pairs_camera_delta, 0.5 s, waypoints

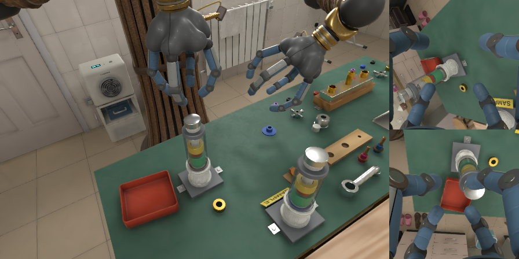R -19 -95 558, 10 73 67, -21 68 -71, 56, tips 0 -38 179, 38 0 179, 0 37 179, -37 0 178. L 199 -116 686, -59 54 59, 64 -13 76, 100, tips 0 60 179, 60 0 179, 0 -59 179, -59 0 179. Base. Camera 601, -10 -74 -67

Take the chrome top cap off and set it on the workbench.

R: position x=+1 y=+0 z=+0 grip=+1 thumb thumb_x=+0 thumb_y=+0 thumb_z=+0 index index_x=+0 index_y=+0 index_z=+0 middle middle_x=+0 middle_y=+0 middle_z=+0 ring ring_x=+0 ring_y=+0 ring_z=+0 | L: position x=+0 y=+0 z=+0 grip=+1 thumb thumb_x=+0 thumb_y=+0 thumb_z=+0 index index_x=+1 index_y=+0 index_z=+0 middle middle_x=+0 middle_y=+0 middle_z=+0 ring ring_x=+0 ring_y=+0 ring_z=+0 | base forward=+26 left=-66 turn_left=+4.5
